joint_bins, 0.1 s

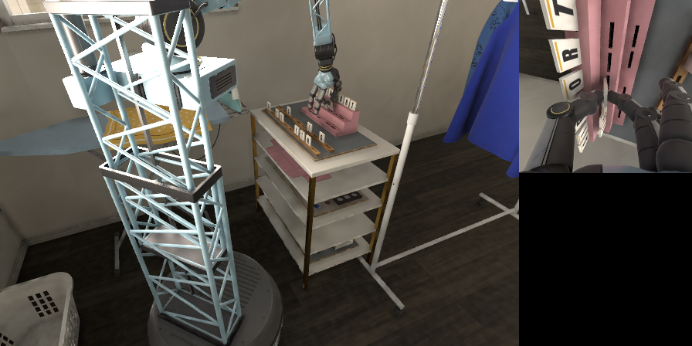R joints 27 65 13 86 -44 15 -120, 844 -251 139, 30 -10 -95, -70 65 -29, 1, tips 0 -14 175, 30 98 175, 0 11 178, -30 94 176. Torso joints 757. Base. Camera -605 -570 709, 73 37 -57, 43 -90 -4

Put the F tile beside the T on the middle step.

128 128 128 128 128 128 128 0 128 128 128 128 128 128 128 128 128 128 128 128 128 128 128 128
